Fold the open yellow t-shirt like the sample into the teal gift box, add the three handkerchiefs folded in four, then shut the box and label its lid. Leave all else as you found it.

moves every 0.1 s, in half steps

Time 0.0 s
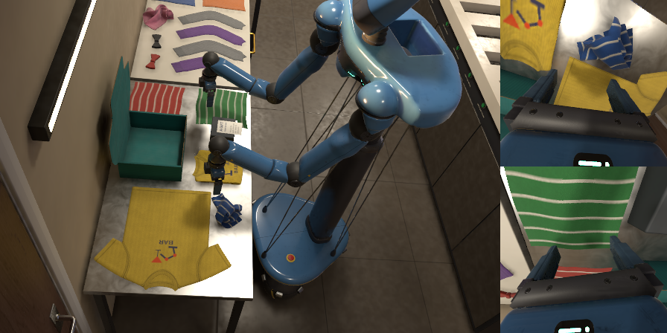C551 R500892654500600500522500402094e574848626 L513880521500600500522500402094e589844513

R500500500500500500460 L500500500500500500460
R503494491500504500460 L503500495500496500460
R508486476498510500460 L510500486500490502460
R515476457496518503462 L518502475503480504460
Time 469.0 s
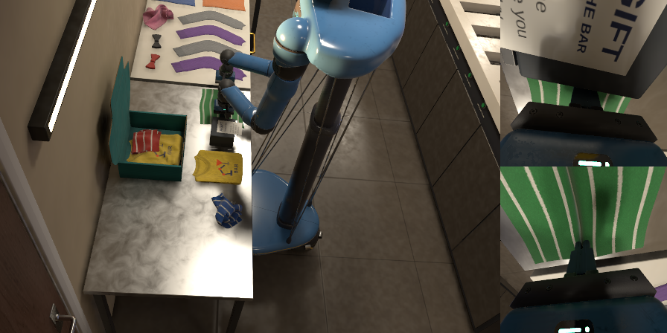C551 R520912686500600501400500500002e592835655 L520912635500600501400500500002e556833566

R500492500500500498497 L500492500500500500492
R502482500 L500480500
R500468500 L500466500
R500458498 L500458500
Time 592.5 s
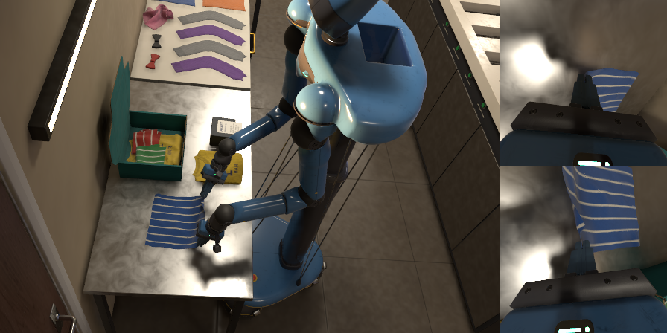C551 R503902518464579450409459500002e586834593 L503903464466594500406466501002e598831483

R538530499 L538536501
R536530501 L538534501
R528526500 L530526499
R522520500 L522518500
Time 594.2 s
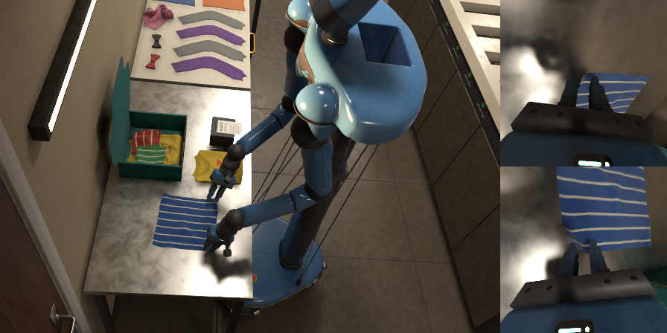C551 R512908518464579450409459500024e589833597 L512909464466594500406466501024e604829487

L500498500
hold
hold
R506488502504502496519 L506490499500500498519
R512476505508504495500 L510478499501500494500
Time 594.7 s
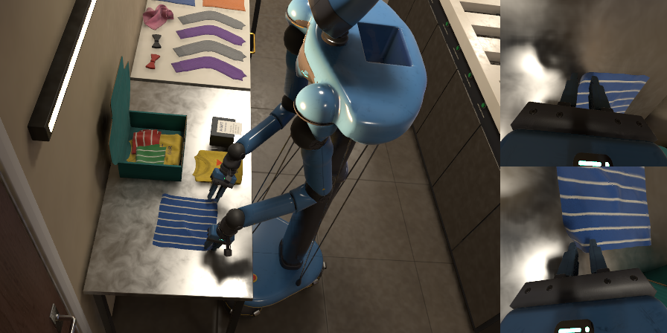C551 R513906519465581452408461501024e589833597 L513908464467594501406467501024e605829487

R511466507513504491500 L510470499499500490500
R507462507517506487500 L506464499499500488500
R494464503519508484500 L494466499499500486500
R480470500522506482500 L480470500499500484500
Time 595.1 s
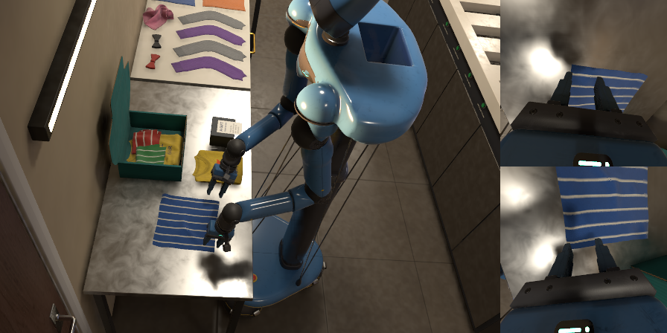C551 R513898520472589465405470501043e587833597 L513900464476597500403476501043e603830486

R464476497522506480500 L466476501501500484500
R454480494522506480500 L456482502501500484500
R452490494522504482500 L453488504499500486500
R456498494521504484500 L457494504499500488500
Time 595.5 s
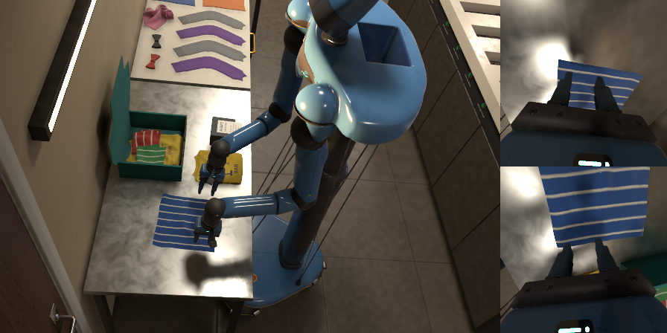C551 R504895519484597481401484500043e575835585 L503897465487599500401487501043e591833481

R458502496519502486500 L457500506501500488500
R460504497517502485500 L455502508501500488500
R460508497517502485500 L455504508499500488500
R458510494515502485500 L455508508499500488500
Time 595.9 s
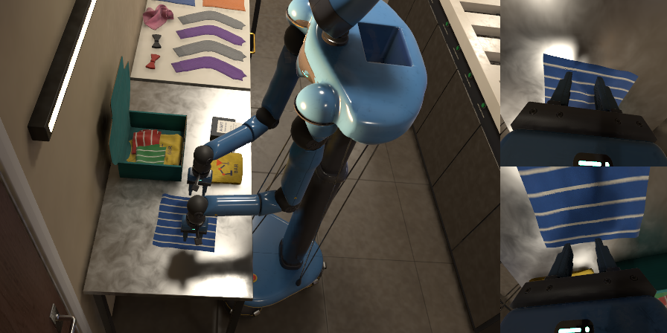C551 R495897518495600494400495501043e561833573 L494898466496600500400496501043e577835478

R464512497513500489500 L461510507501500492500
R474510498511500493500 L471508506501500494500
R488506499 L488504505
hold
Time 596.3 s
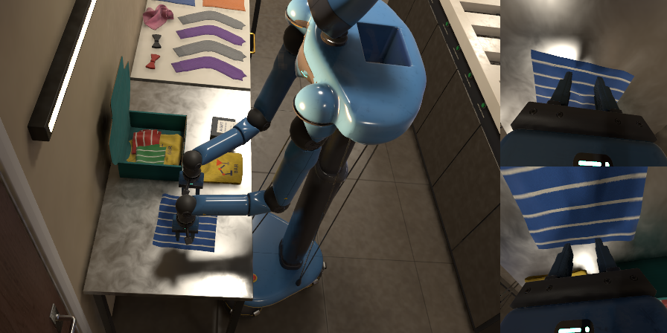C551 R490899517500600501400500501043e552830567 L488899467501600500400501501043e567834477

L502498500
hold
hold
R500506500 L498508500
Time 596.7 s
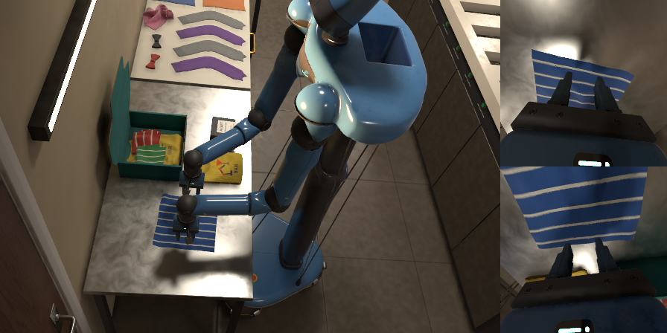C551 R490899518500600500400500501043e552830567 L488899467500600500400500501043e567834477

R500514498500502498500 L498514500500502500500
R500522498500504500500 L498522500500504500500
R500528500500504500500 L498528502500504500500
R502532500500504500500 L498530502500504500500
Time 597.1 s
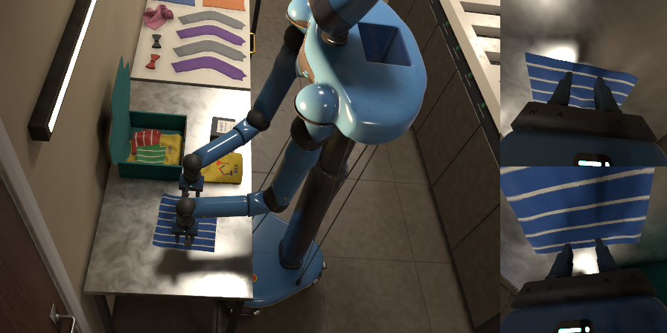C551 R490904517500600501400500503043e551829566 L488905467501600500400501503043e566834476

R500530500 L498530500
R500530500500502500500 L498530500500502500500
R500528500500502500500 L500530500
R500524500 L500524500500502502500
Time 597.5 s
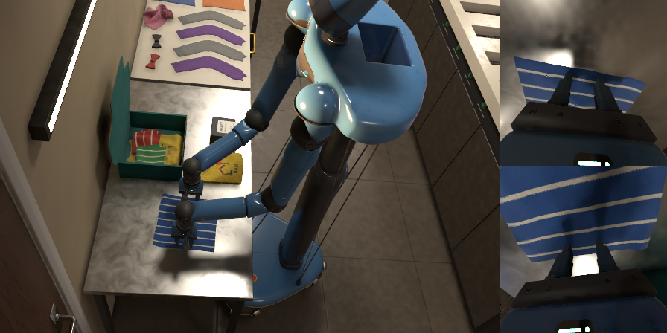C551 R490911517500600501400500505043e550828565 L488912467501600500400501505043e565834476

R500516500 L500516500
R500508500 L502508500
hold
R502502500
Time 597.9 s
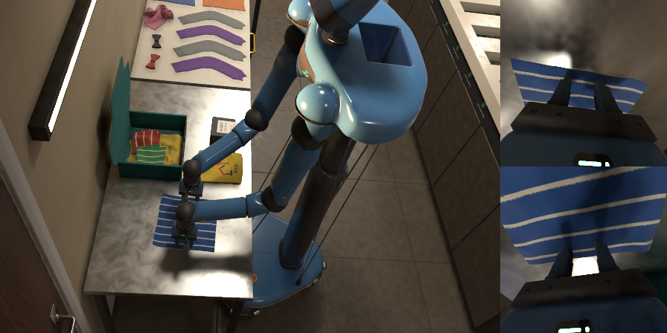C551 R490912517500600501400500505043e549828564 L488912467500600500400500505043e564834476

hold
R500502500500500500497 L502506500500500500497
hold
hold
hold
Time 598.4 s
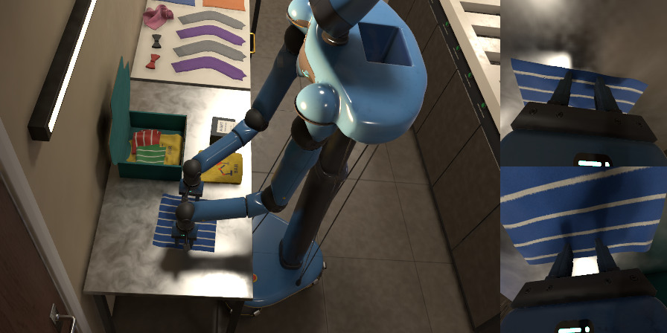C551 R490912517500600501400500505040e549828564 L488912467500600499400500505043e564834476

R500502500500500500497
L500504500502500500497
R500502500500500500497
L500506500500500500497
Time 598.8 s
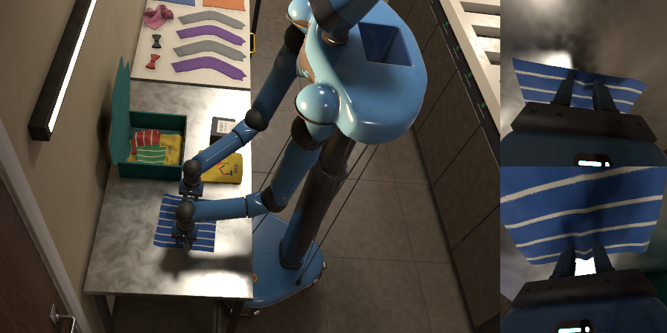C551 R490912517500600500400500505034e549828564 L488912467500600500400500506037e564834476

R500502500500500500497
L500504500500500500497
R500502500500500500497
L500506500500500500497
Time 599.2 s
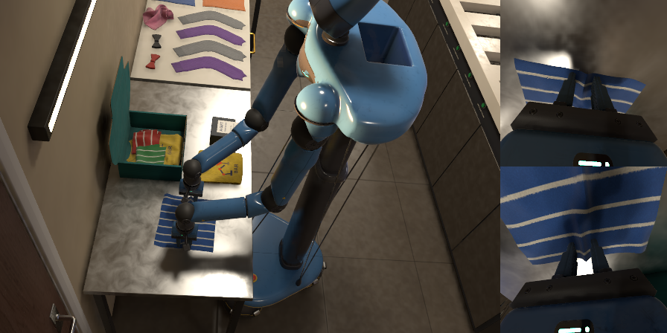C551 R490912517500600500400500505028e549828564 L488912467500600500400500506032e564834476

R500502502500500500497
L502504500500500500497
R500502500500500498497
L500506500502498500497
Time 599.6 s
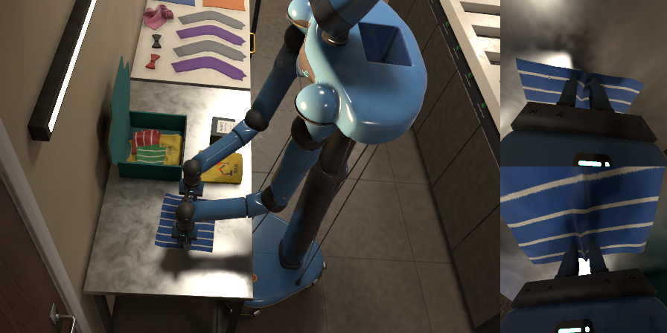C551 R490912517500600500400500505022e549828564 L488912467500600500400500506026e565834476

R500502500500500500497
L500504500500500500497
R500502500500500500497
L500506500500500500497
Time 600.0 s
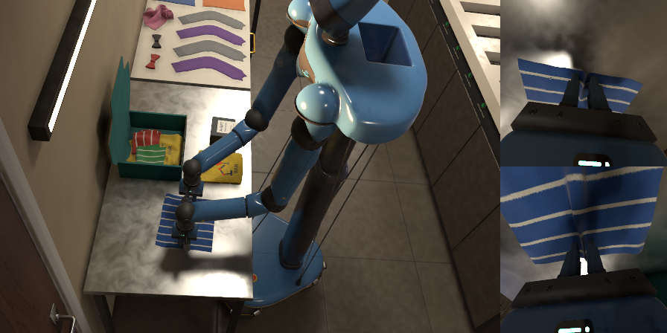C551 R490912517500600500400500505016e549828564 L488912467500600500400500505021e564834476

R500502500500500500497
L502504500500500500497
R500502500500500500497
L500506500500500500497
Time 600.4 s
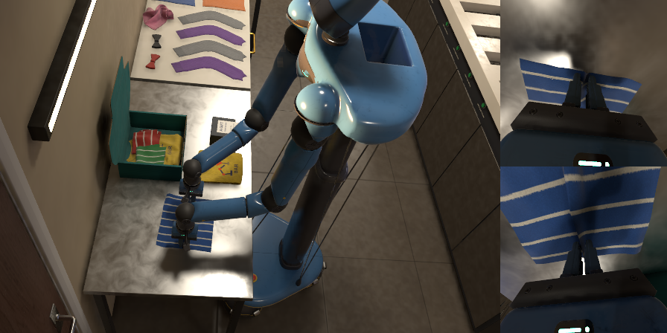C551 R490912517500600500400500505011e549828564 L488912467500600500400500505015e565834476

R500502500500500500497
L502504500500500500497
R500502500500500500497
L500506500500500498497
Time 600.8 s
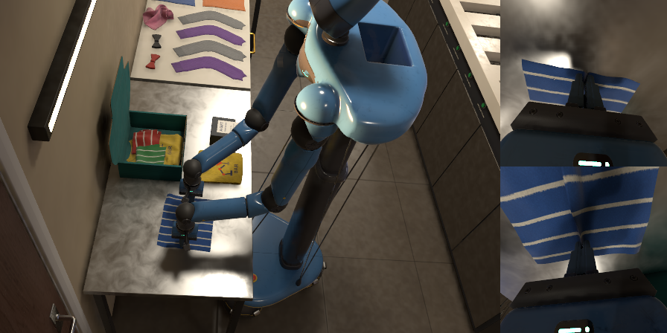C551 R490912517500600500400500505002e549828564 L488912467500600500400500505009e565834476

hold
L502504500502500500497
hold
R500502500500500498506
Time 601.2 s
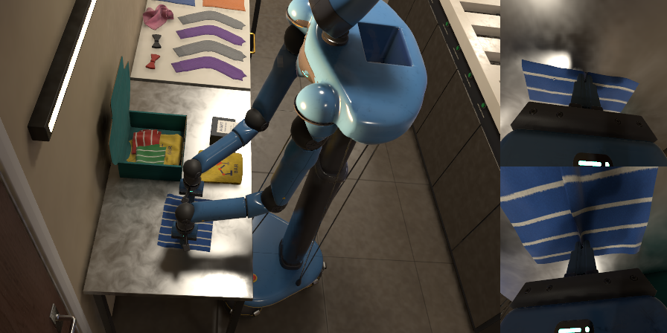C551 R490912517500600500400500505002e549828564 L487912467500600500400500505002e564834476

L502506500500500500506
hold
hold
L502504500500500498500
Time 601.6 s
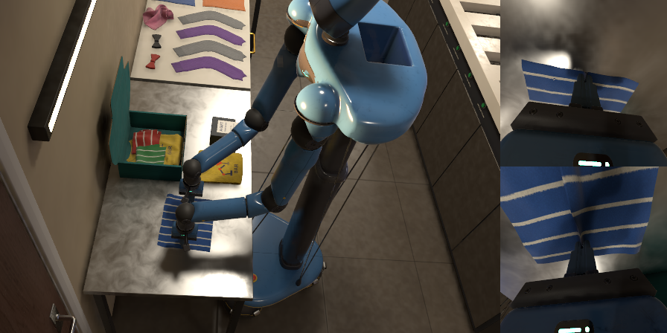C551 R490912517500600500400500505002e549828564 L487912467499600500400499505002e565834476

hold
hold
hold
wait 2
R500490500500500500492 L502492500500500500492
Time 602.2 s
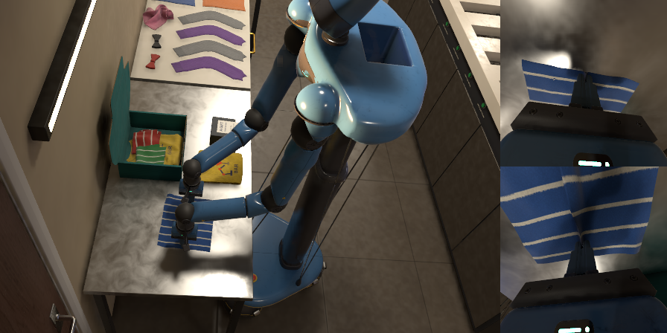C551 R490912517500600500400500505002e549828564 L488912467500600500400500505002e564834476

R500476500 L502478500
R500460500 L500460500
R500448500 L502450500
R500444500500500504500 L502444500500498504500
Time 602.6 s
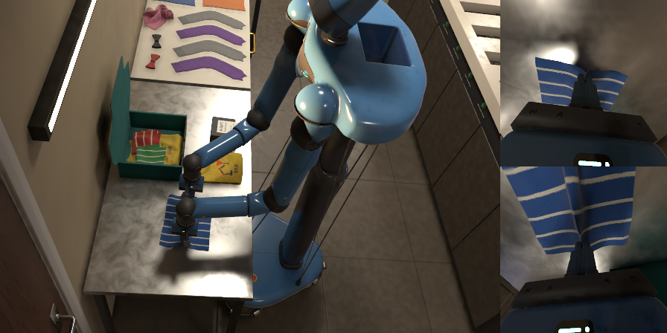C551 R490903517500600500400500505002e551829566 L488903467499600500400499505002e566834476

R500444500501498508500 L500442500501498508500
R500444500501498510500 L498444500501498510500
R500444500501498512500 L500446500501500510500
R498444500501500512500 L500444500501500510500
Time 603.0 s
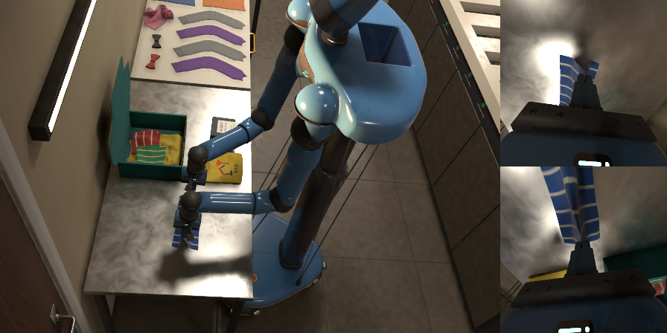C551 R490890517491600500400491504002e556831569 L488891467491600501400491504002e571835477

R498444500501500510500 L502444500499498510500
R500444500501498510500 L500444500499498512500
R500444500501498512500 L500444500501498512500
R498444500501498510500 L502444500501498510500
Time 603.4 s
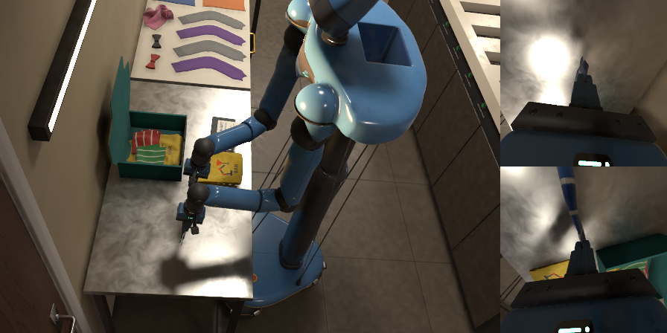C551 R490878517483598501402483503002e558832570 L488878467483598500402483503002e575835478

R498444500501498510500 L502444500501500510500
R498444498501500510500 L500444500501500510500
R498446500501500510500 L502446500499498510500
R498444500499498510500 L502444500499498510500
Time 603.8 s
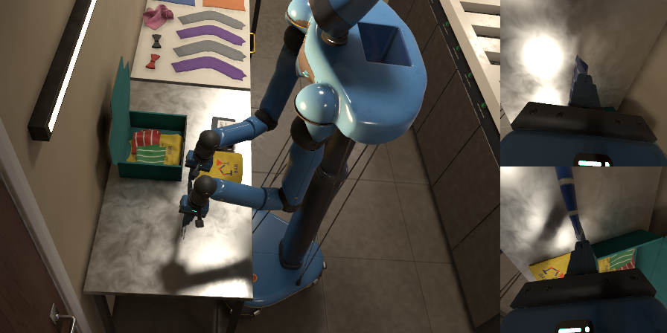C551 R489865517475597501403475502002e559832570 L488866467475597500403475502002e578835478

R498444500501498510500 L502444500501498510500
R498444500501498510500 L502444500501498510500
R498446500501500510500 L500446500501500510500
R498456500501500508500 L500456500499500508500
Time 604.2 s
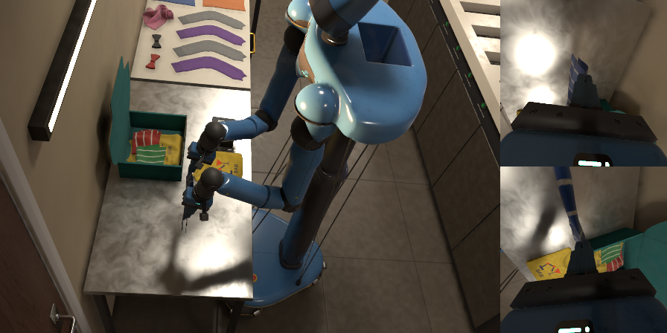C551 R489853517468595501405468501002e559831568 L488853467467595500405467501002e578835478

R498468500501500506500 L500468500499500506500
R498484500 L500482500
R500494500
L500500500
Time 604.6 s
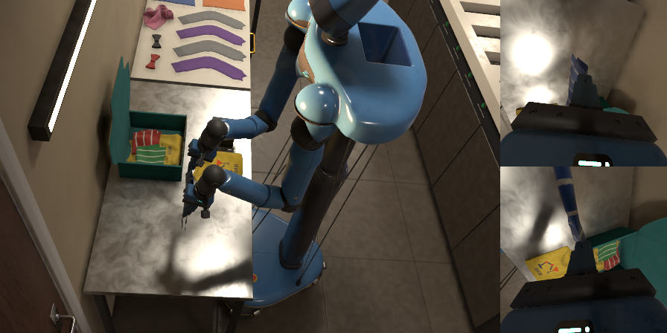C551 R489850517466594501406466501002e558831567 L488850467466594500406466501002e577835478

hold
R500500500
hold
hold
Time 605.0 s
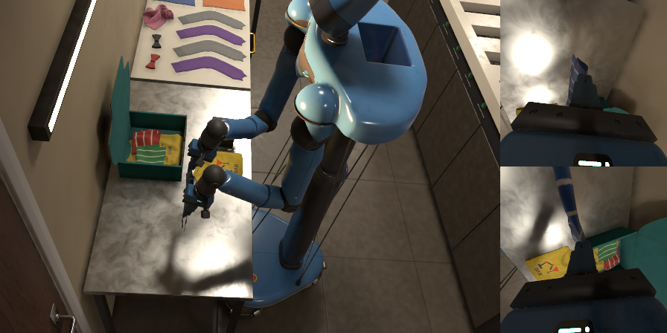C551 R489850517466594501406466501002e558831567 L488850467466594500406466501002e577835478

hold
B500498500
B500491500
B500479500
B500467500
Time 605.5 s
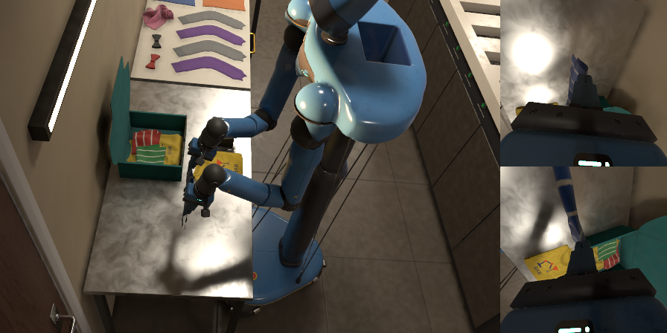C551 R489850520466594502406466501002e558831572 L488851470466594501406466501002e577835482

B500458500
B500451500
B500447500
B500448500
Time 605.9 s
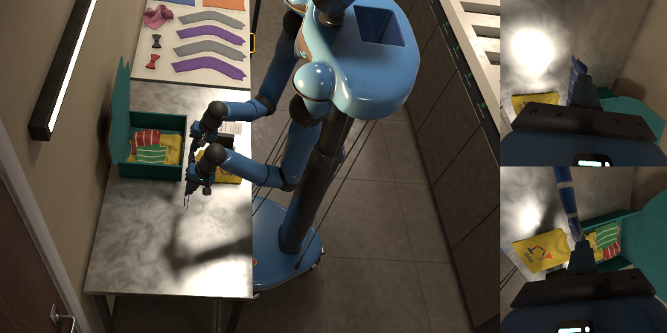C551 R489850543466594501406466501002e558831593 L489850493466594500406466501002e577835503

B500453500
B500460500
B500469500
B500480500
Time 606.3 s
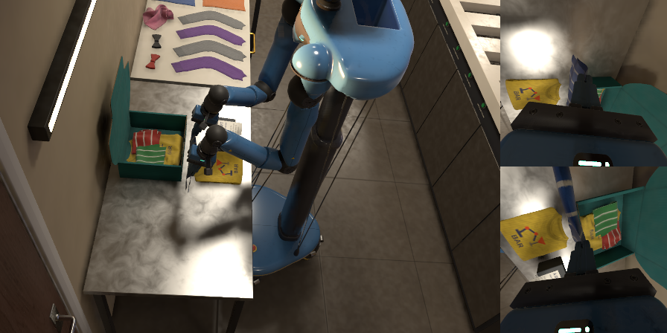C551 R489850561466594501406466501002e559831611 L489850511466594500406466501002e577835521

hold
hold
hold
hold
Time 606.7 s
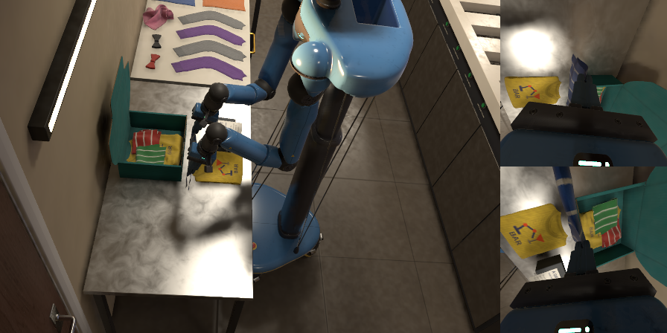C551 R489850562466594501406466501002e559831613 L489850512466594500406466501002e577835523

hold
hold
hold
hold
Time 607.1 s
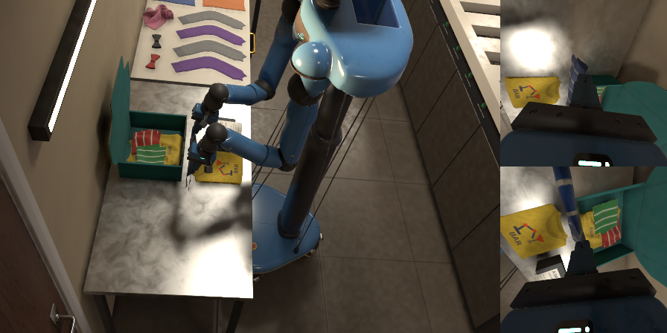C551 R489850563466594501406466501002e559831613 L489850513466594500406466501002e577835523

hold
hold
hold
hold
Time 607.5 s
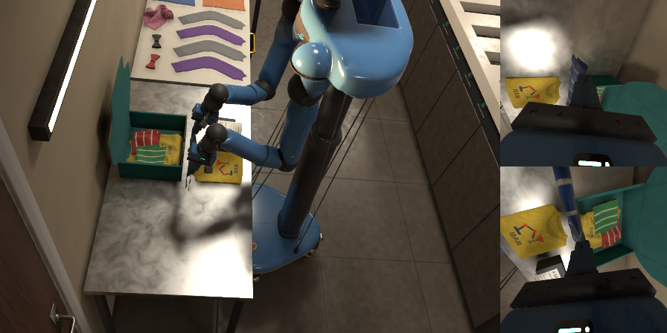C551 R489850562466594501406466501002e559831613 L489850512466594500406466501002e577835523

hold
R491496513498500500500 L495494514502494502500
R482492523494500499500 L488488525504486504500
R471488534492500497500 L481482535506480504500
